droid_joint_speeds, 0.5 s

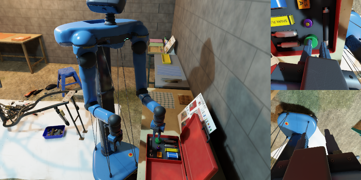R joints 2 -11 119 0 -108 -20, 368 -226 94, 0 0 -100, 32 -95 0, 46. L joints -23 12 93 0 -105 -40, 479 50 91, 0 0 -100, -88 -47 0, 24. Torso joints 801. Base. Camera 1003 -642 980, -64 58 -51, 66 75 2

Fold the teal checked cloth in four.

[-0.26, 0.29, -0.28, 0.00, 0.00, -0.72, 0.51, 0.31, -0.01, 0.04, -0.01, -0.03, -1.14, 0.51, 0.000, 0.000, 0.000, 0.000]
